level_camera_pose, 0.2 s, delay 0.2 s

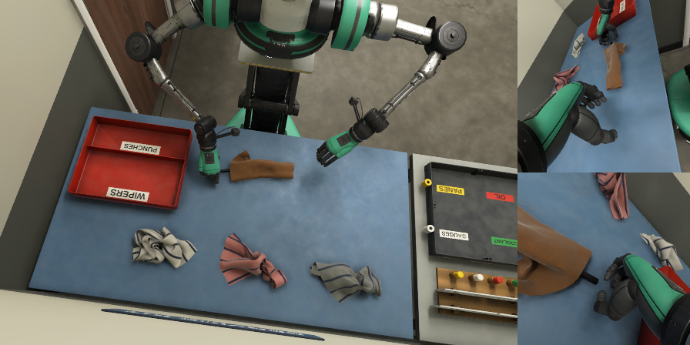R -79 1265 480, 3 100 4, 9 4 -99, 11, tips 18 28 106, 17 66 108, 6 44 74, -10 40 66, -22 39 60. L 337 1146 523, 0 100 -1, 92 0 38, 60, tips 15 -9 125, 21 -84 126, 4 -84 126, -13 -85 122, -28 -87 109. Base. Camera 2083, 6 93 36, 100 -7 0
R480816370503600504509504401011t500500500i500500500m500500500r500500500l500500500 L584786381500600499592500538060t500500500i500500500m500500500r500500500l500500500 B500500500

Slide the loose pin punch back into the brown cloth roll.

R475816369503600504510504401011m500499500l501500500 Lr501500500
